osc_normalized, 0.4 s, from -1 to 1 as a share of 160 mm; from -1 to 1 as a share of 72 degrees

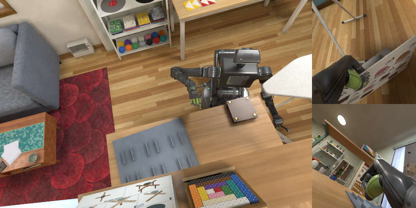R 477 -331 981, 90 25 -35, 34 8 94, 0, tips 21 44 80, 17 48 125, 6 44 74, -10 40 67, -22 38 60. L 395 425 310, 36 -16 -92, 64 -67 37, 0, tips 15 -36 123, 19 -49 125, 4 -49 124, -13 -47 122, -28 -48 109. Base. Camera 989 -413 2226, -39 -17 -91, -11 98 -14

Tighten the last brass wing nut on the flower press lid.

[-0.002, 0.001, 0.001, 0.000, 0.000, 0.000, 1.00, 0.000, 0.000, 0.000, 0.000, 0.000, 0.000, 0.000, 0.000, 0.000, 0.000, 0.000, 0.000, 0.000, 0.000, 0.000, -0.131, -0.029, 0.114, 0.002, 0.000, -0.123, 1.00, 0.000, 0.000, 0.000, 0.000, 0.000, 0.000, 0.000, 0.000, 0.000, 0.000, 0.000, 0.000, 0.000, 0.000, 0.000, 0.000, 0.000, 0.000]
